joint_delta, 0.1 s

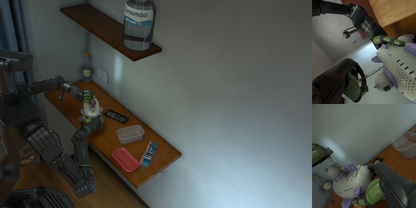R joints 20 30 -59 117 -32 -43 149, 463 20 81, 44 88 -20, 89 -45 -1, 73, tips 15 3 125, 21 93 126, 4 90 125, -12 85 121, -28 104 102. L joints 34 38 -36 126 62 -39 -89, 478 26 218, 91 -39 -17, 40 92 4, 0, tips 17 -39 105, 19 -56 107, 7 -45 62, -10 -43 56, -22 -42 51. Torso joints 399. Base. Camera -292 -1062 1271, 61 49 -62, 71 -70 14

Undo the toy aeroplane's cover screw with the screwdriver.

R499500500500497501500485t503554487i499463496m501480497r500500500l500501499 L426401547550269402620501t506475483i508527472m500500499r500500500l500500500 B500500500
